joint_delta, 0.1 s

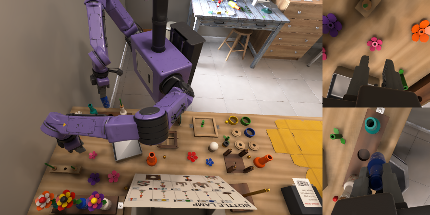R joints 155 14 54 123 -31 -63 94, 366 -20 196, 21 0 -98, 2 -100 0, 21. L joints 127 33 47 92 -34 -85 67, 541 193 140, -1 0 -100, 3 -100 0, 24. Torso joints 650. Base. Camera 386 578 833, -32 -48 -81, -87 49 5

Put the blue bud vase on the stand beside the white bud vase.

R493475490542451567528494 L417471509356496496414500 B500500500
